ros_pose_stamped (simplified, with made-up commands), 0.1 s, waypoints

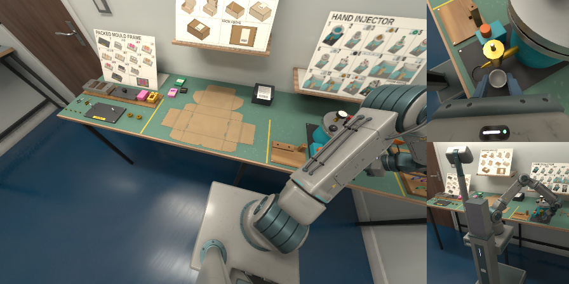R 406 -348 30, 24 53 -82, 91 -42 -1, 39. Base. Camera -10 167 634, 51 14 -85, 26 -97 0
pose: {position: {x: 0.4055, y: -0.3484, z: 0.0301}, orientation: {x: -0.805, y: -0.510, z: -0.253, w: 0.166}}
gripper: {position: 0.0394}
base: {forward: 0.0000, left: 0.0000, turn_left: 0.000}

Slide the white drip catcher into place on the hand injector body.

pose: {position: {x: 0.3971, y: -0.3439, z: 0.0322}, orientation: {x: -0.786, y: -0.538, z: -0.248, w: 0.176}}
gripper: {position: 0.0319}
base: {forward: 0.0004, left: 0.0000, turn_left: 0.001}
